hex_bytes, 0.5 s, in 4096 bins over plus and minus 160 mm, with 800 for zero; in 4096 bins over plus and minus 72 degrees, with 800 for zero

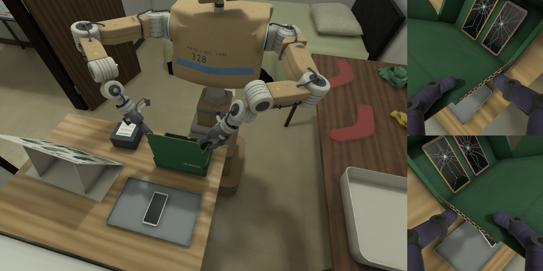R -215 691 521, 45 86 -24, 56 -48 -67, 44, tips 0 -30 146, 0 30 147. L 1 687 466, -51 86 0, 81 48 33, 44, tips 0 30 146, 0 -31 147. Base. Camera 895, 0 79 61, 100 0 0

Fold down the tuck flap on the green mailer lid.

A2252578E7A1752662A878007F080E8007F480070E66548B89182C92BA7A800811805800810800800800800
